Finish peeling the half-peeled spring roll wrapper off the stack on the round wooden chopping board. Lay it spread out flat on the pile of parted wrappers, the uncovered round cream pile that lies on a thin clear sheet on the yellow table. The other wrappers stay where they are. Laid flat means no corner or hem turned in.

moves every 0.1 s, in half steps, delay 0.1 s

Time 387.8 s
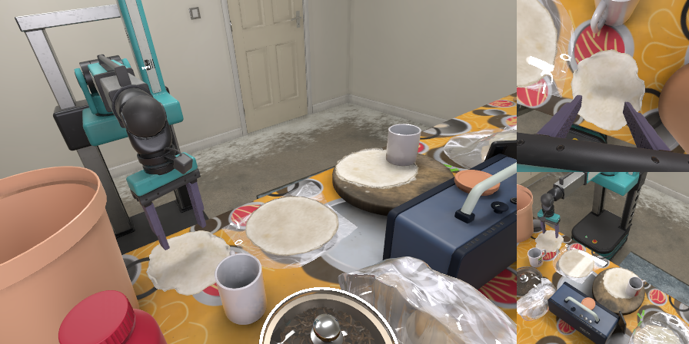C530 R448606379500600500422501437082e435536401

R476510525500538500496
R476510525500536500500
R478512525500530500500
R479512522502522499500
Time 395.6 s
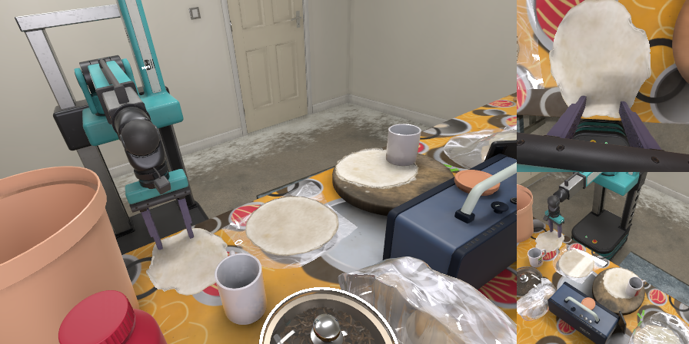C530 R437620391500600500408500461065e425548413

R500522500
R500524500
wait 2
R500526500
R500528500502500499500
R499528502502498499500
R497528505
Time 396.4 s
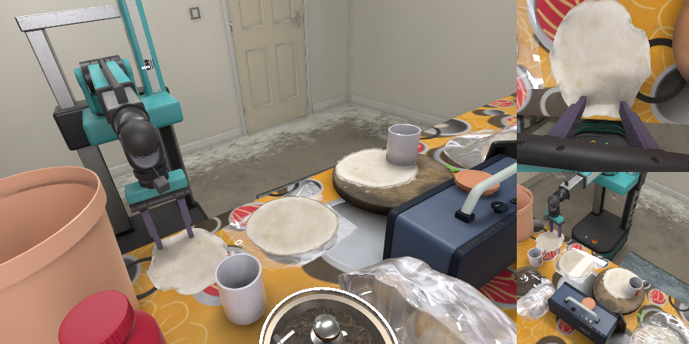C530 R437620391500600500408500461065e425548413

R494530510502496499500
R493530512502494499500
R490530515504494501500
R490530517504496501500
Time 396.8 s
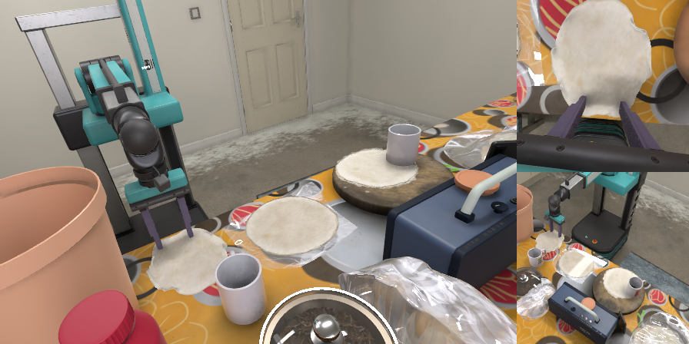C530 R436620392501600499409500458065e424548414

R489530520504496501503
R488530522504496501503
R489530520504496501503
R489530520504496501503
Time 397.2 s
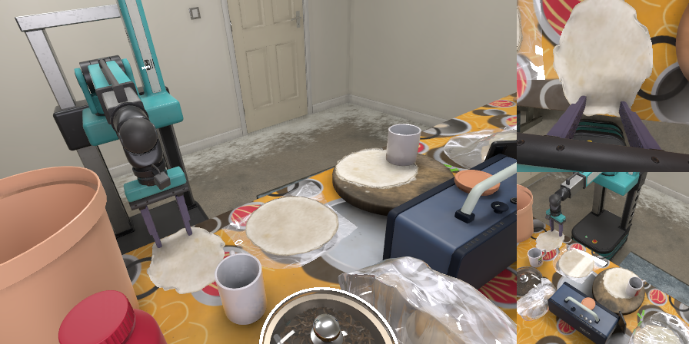C530 R435620394501600499410500456065e423548416

R489530522504496501500
R489530522505496503500
R489530520505494503500
R489530520
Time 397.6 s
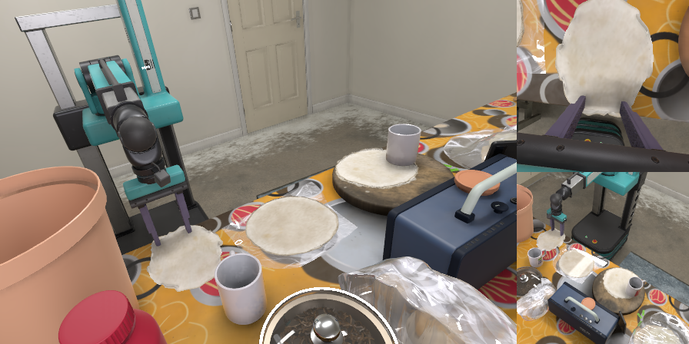C530 R434620395501600498411500454068e422548418

R489530520504496501500
hold
hold
hold
